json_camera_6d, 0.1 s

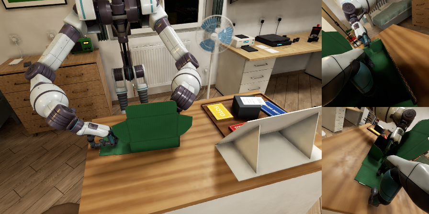R -264 191 865, 13 81 57, 99 -15 -1, 28, tips 24 25 134, 25 91 135, 8 54 93. L -17 145 871, 5 80 60, 97 -17 15, 61, tips 21 -2 153, 21 -113 154, 9 -54 91. Base. Camera 640, -5 -82 -57
{"right": {"position": [-0.264, 0.191, 0.865], "rotation": [-0.077, -0.569, 0.819, 0.989, -0.149, -0.011], "gripper": 0.028, "thumb": [0.024, 0.025, 0.134], "index": [0.025, 0.091, 0.135], "middle": [0.008, 0.054, 0.093]}, "left": {"position": [-0.017, 0.145, 0.871], "rotation": [-0.225, -0.581, 0.782, 0.973, -0.172, 0.152], "gripper": 0.061, "thumb": [0.021, -0.002, 0.153], "index": [0.021, -0.113, 0.154], "middle": [0.009, -0.054, 0.091]}, "base": [0.000, 0.000, 0.000]}

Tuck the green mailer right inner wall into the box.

{"right": {"position": [-0.257, 0.194, 0.865], "rotation": [-0.076, -0.572, 0.817, 0.988, -0.151, -0.013], "gripper": 0.028, "thumb": [0.025, 0.025, 0.133], "index": [0.024, 0.092, 0.136], "middle": [0.008, 0.054, 0.093]}, "left": {"position": [-0.014, 0.158, 0.880], "rotation": [-0.228, -0.585, 0.779, 0.973, -0.174, 0.154], "gripper": 0.059, "thumb": [0.021, -0.003, 0.154], "index": [0.021, -0.112, 0.155], "middle": [0.009, -0.054, 0.091]}, "base": [0.000, 0.000, 0.000]}
